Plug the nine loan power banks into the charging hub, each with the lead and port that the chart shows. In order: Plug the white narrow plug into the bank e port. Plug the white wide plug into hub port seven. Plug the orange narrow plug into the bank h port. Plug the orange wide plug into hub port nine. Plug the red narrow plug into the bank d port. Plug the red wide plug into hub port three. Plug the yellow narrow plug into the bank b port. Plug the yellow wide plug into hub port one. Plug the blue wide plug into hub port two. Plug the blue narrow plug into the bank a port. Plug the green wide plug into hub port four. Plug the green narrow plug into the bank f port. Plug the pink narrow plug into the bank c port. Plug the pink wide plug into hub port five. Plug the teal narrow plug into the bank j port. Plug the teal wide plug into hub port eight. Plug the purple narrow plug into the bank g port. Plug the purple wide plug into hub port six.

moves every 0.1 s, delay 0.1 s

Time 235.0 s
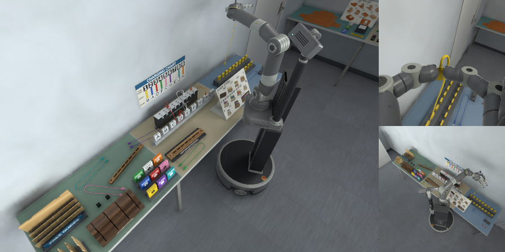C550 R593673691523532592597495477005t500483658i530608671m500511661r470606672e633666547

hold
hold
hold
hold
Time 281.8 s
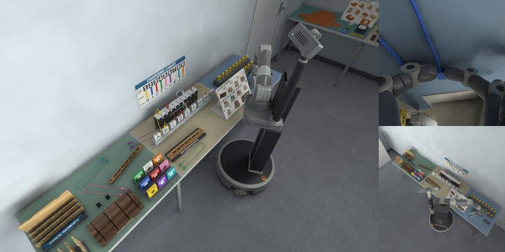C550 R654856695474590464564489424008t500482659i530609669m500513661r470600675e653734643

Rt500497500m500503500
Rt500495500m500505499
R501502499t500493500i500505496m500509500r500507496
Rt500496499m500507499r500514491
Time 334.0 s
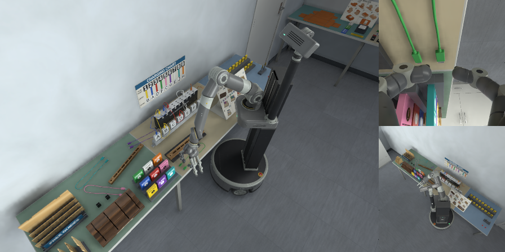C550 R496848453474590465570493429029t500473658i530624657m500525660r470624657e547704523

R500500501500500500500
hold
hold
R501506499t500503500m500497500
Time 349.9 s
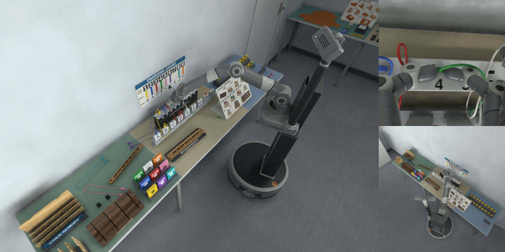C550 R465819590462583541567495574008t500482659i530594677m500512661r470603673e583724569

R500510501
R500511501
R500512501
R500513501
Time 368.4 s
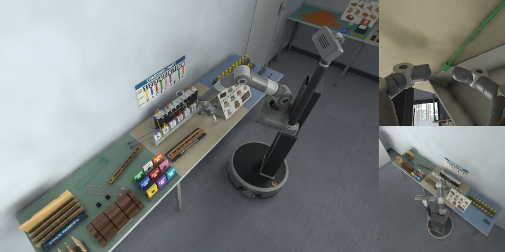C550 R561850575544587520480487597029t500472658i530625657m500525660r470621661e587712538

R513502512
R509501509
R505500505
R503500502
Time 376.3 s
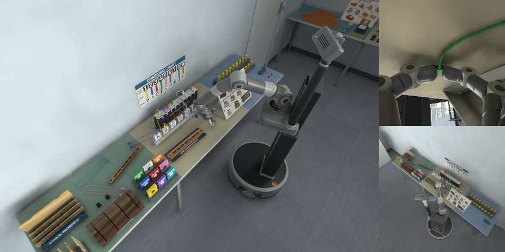C550 R552856567547587514498486599006t500481658i530606671m500510660r470601674e582722536

R495502495497500500500i500492505m500484491r500498500
Rt500510494i500492505r500498501
hold
Rr500498501
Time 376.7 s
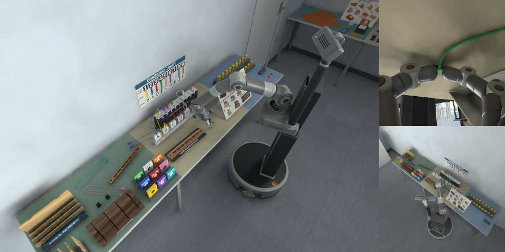C550 R549856564547587511501487599006t500482658i530608670m500510661r470597675e581724537

Rt500505497i500496502m500492495r500499500
Rt500500501i500499500m500499500r500500499
Rt500498500i500499500m500501500
Rt500497500i500499501m500503500
Rt500495500m500505500r500501500
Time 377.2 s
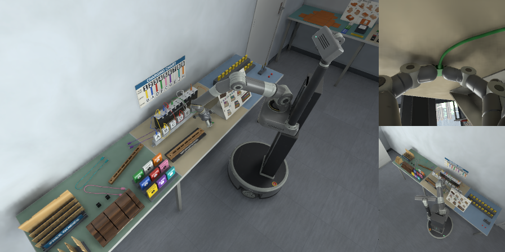C550 R549856564547587511501487599006t500481659i530609669m500510661r470596675e581724537

Rt500492500i500503498m500511500r500508496
Rt500496500i500506495r500514493
Rt500499499i500508494r500517490
Ri500512491r500516490
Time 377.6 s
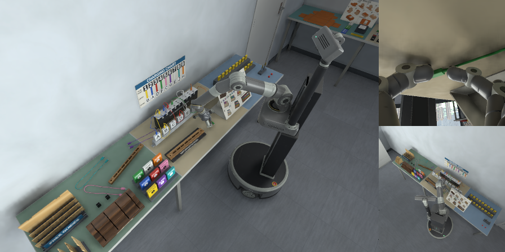C550 R549856564547587511500487599021t500475658i530612667m500519661r470603672e581724537

Ri500511492r500514490
Rt500501500m500500499r500511492
R500500500499500500500i500502498
R499500500r500503497
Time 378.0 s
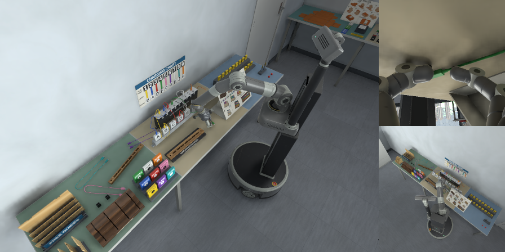C550 R549857564547587510500488599023t500476657i530624657m500522661r470622660e581724537

R499500500499500500500r500502498
R499501500i500503497
R499502501r500504496
R500502501
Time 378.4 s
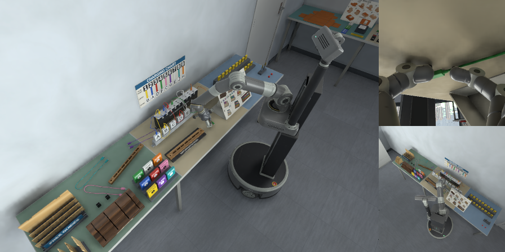C550 R549857564547588509500490599022t500477657i530622659m500521660r470622659e581724538

hold
R500502501t500499501
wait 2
R501501501t500499502
R503500501
R504501501
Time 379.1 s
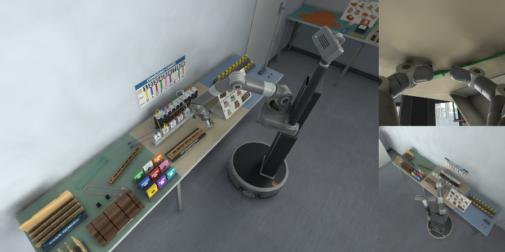C550 R549857564547588509500490600022t500477657i530622659m500521660r470622659e581724538

R504501501
R503502501500500500500
hold
Rt500498501
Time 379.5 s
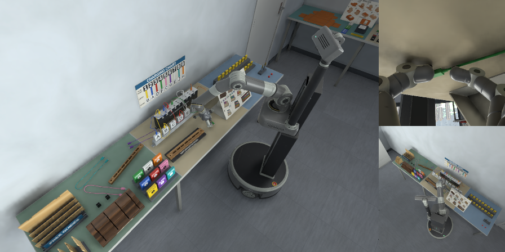C550 R550857564547588509500490600022t500477658i530622659m500521660r470622659e581723539

R501503500
hold
Rt500498502
Rt500502501i500502498m500496500r500503497
Rt500504501m500495500
hold
Rt500503501i500503497m500495500r500503497
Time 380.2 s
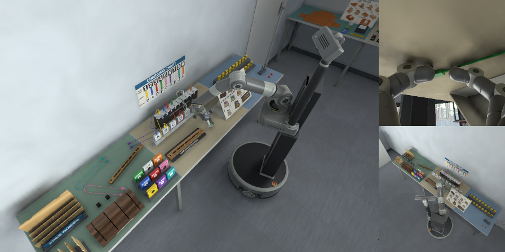C550 R550857564547588508500491600018t500478657i530622660m500519660r470622660e581723539

Rt500503501m500495500
Rm500495500
Rt500503500m500495500
Rt500503500m500495500
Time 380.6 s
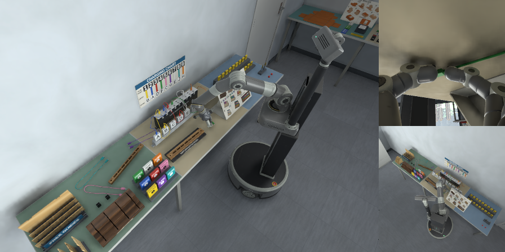C550 R550857564547588508500491600008t500482657i530621660m500513660r470621661e581723538

Rt500504500m500495500
Rm500496500
Rt500503501
Rt500503501
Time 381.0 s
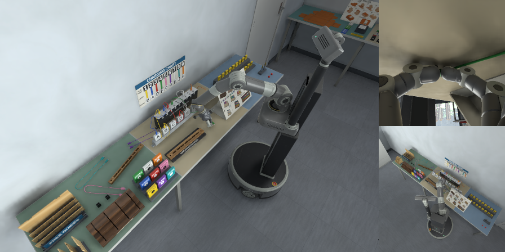C550 R550857564547588509500490600000t500486657i530621660m500508660r470621661e581723538

Rt500504501
Rt500504501
Rt500501500i500503497m500496498
Rt500504497i500500499m500490494r500501499
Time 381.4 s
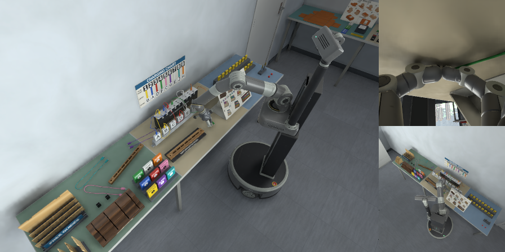C550 R550857564547588509500490600000t500489658i530621660m500508661r470621661e581723538

Rt500505496m500487492
Rt500501498i500497503m500494495r500502498
Rt500493501i500503497m500506499r500505496
Rt500488502i500505496m500514500
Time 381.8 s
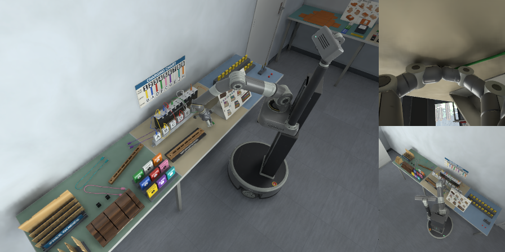C550 R550857564547588509500490599000t500489657i530619662m500507660r470619662e581724538

Rt500488503m500514501
Rt500488503i500504497r500504496
Rt500490503
Rt500491502r500503497
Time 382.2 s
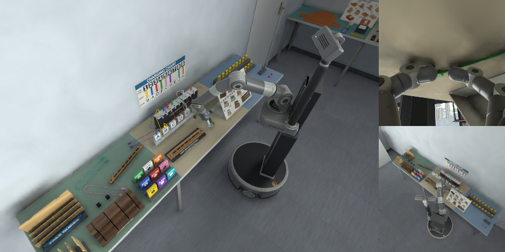C550 R550857564547588509500490600017t500480657i530624657m500520660r470622659e581723538

Rr500503497
Rt500493502
hold
Rt500495503
Rt500496503r500503497
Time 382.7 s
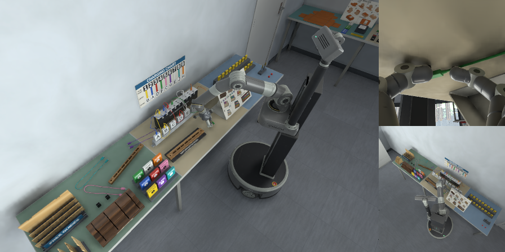C550 R550857564547588508500491600024t500474657i530623658m500521660r470620661e581723539

Rt500497504
hold
Rt500498504r500503497
hold
R501502500t500498503r500503497
R503502500t500498503r500503497
R505501500r500506494
R506502499t500499502
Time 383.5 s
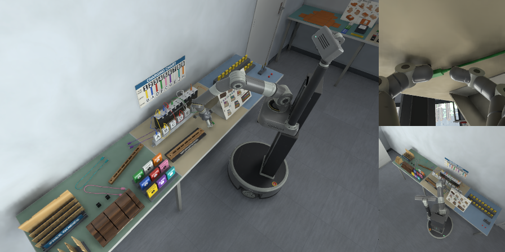C550 R550857564547588508500491600023t500475659i530623658m500521660r470617663e581723539

R505502499
R504503500
hold
Rt500499501
R501503500
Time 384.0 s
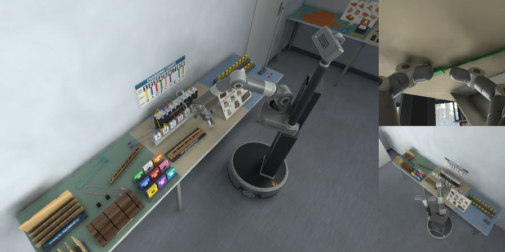C550 R552857564547588508500491600022t500476658i530623658m500521660r470619662e582722538

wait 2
R501503501t500503501m500496500
Rt500505500m500495500
Rm500495500
Rt500504500m500495500
Rt500503500m500495500
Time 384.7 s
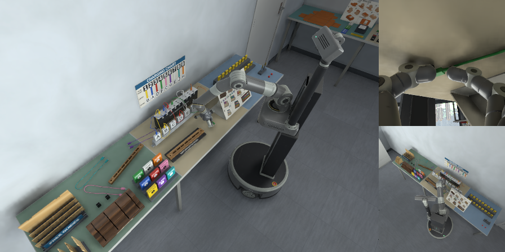C550 R552857564547588508500491600014t500480658i530623658m500517660r470619662e582722538

Rm500495500
Rt500503501m500495500
Rt500503501m500495500
Rt500504501m500495500
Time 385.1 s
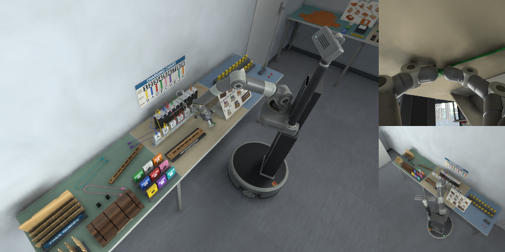C550 R552857564547588508500491600005t500483657i530623658m500511660r470619662e582722538

Rt500504501m500495500
Rt500504500m500495500
Rt500498500m500495500
Rt500501499i500501499m500496498r500505495
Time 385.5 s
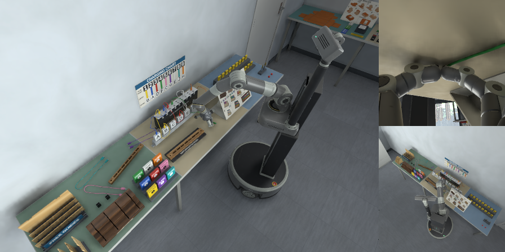C550 R552857564547588509500490600000t500487658i530623658m500507661r470619662e582722538

Rt500505497i500498502m500490494r500502498
Rt500510495i500494505m500486490r500498501
Ri500491507m500486491r500495504
Ri500494505
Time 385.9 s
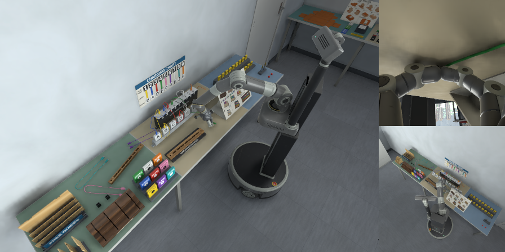C550 R552857564547588509500490600000t500488657i530620661m500505659r470615665e582722538

Rt500506496i500497502m500490493r500502499
Rt500498499i500502498m500501497r500505496
Rt500490502i500503497m500512500r500509493
Rt500488503i500504497m500516501r500511491
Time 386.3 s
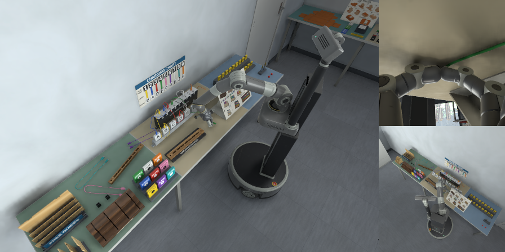C550 R552857564547588510500489599000t500487656i530618663m500507658r470615666e582722538

Rt500490501i500505496
Rt500492501
Rt500493502i500506494r500502498
Rt500494502i500503497
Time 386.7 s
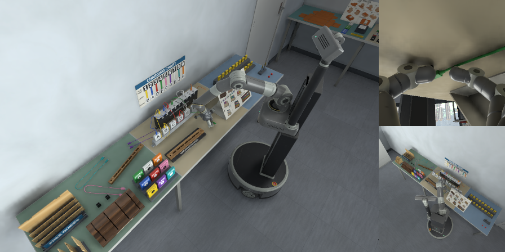C550 R552857564547588509500490599020t500479656i530622659m500521660r470624658e582722538

Ri500503497
Rt500495503i500503497r500502498
Rt500495503i500503497r500503497
Ri500504496
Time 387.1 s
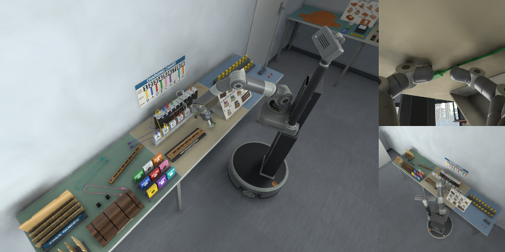C550 R552857564547588509500490600022t500476657i530622660m500522660r470622659e582722538

Rt500496503
Ri500503497
Rt500496503
Rt500496503
Rt500495503m500501500
R501499499500501500500t500495504i500503497
R501494499501503500500
R502493500501510500500
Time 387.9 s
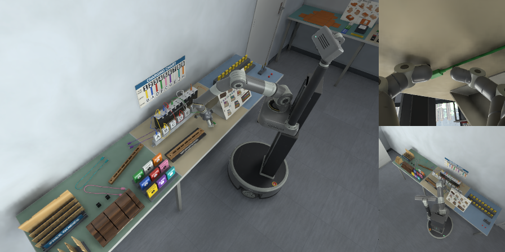C550 R552856564547588508501491600026t500473659i530620661m500522660r470622659e582722539

R504494500501519499500t500501499i500503497
R506498502501524499500t500503497
R506500502500526500500i500503497
R505501501500525500500t500503498i500506494
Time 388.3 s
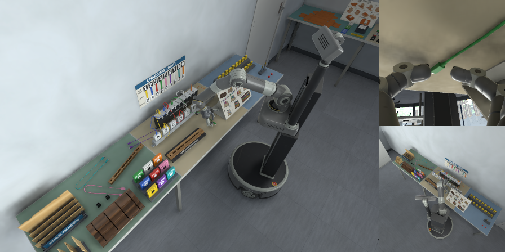C550 R554854564548588495530489595027t500473659i530618663m500523660r470622659e582721541

R504503501500523500500i500507494
R502505501500516500500
R501505501500507500500i500503497
R500505500i500503497
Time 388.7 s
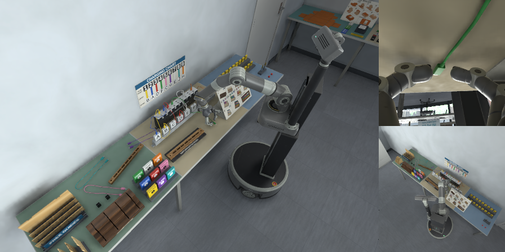C550 R555856564545588482556488582025t500475658i530623659m500523660r470622659e582721546

R500504500
Ri500505496
R500502501t500499501
hold
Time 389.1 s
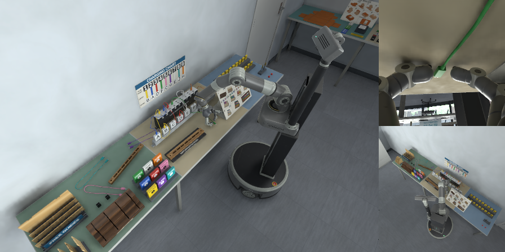C550 R555857564545588482556489582024t500476657i530623659m500523660r470622659e582722547

R500502501i500501499
Rt500499502m500499500r500502498
Rt500504501m500495500
R499501502
R499501503m500495500r500503497
R500502502t500503501m500495500
